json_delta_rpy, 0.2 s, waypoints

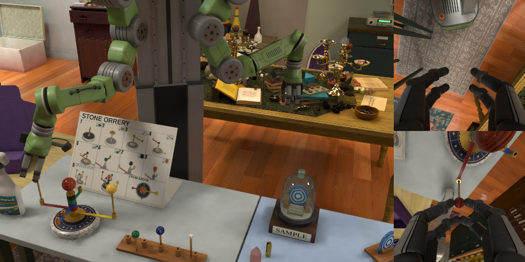R 343 -488 176, -1 -38 -93, 100 -3 0, 16, tips 18 -16 146, 18 16 146, -18 7 143, -18 -6 143. L 22 479 195, 0 0 -100, -98 18 0, 40, tips 18 28 147, 18 -28 147, -18 -28 147, -18 28 146. Base. Camera 1429 -202 847, -87 18 -46, 20 98 0

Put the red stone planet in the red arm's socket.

{"right": {"position": {"x": 0.4, "y": 0.1, "z": -7.5}, "grip": 0.01, "thumb": {"thumb_x": 0.0, "thumb_y": 8.8, "thumb_z": -3.2}, "index": {"index_x": 0.0, "index_y": -12.7, "index_z": -5.0}, "middle": {"middle_x": 0.0, "middle_y": -4.0, "middle_z": -1.3}, "ring": {"ring_x": 0.0, "ring_y": 4.0, "ring_z": -1.3}}, "left": {"index": {"index_x": 0.0, "index_y": -0.5, "index_z": -0.6}, "middle": {"middle_x": 0.0, "middle_y": -0.5, "middle_z": -0.6}, "ring": {"ring_x": 0.0, "ring_y": 0.3, "ring_z": 0.1}}, "base": {"forward": 0.2, "left": -0.1, "turn_left": 0.0}}
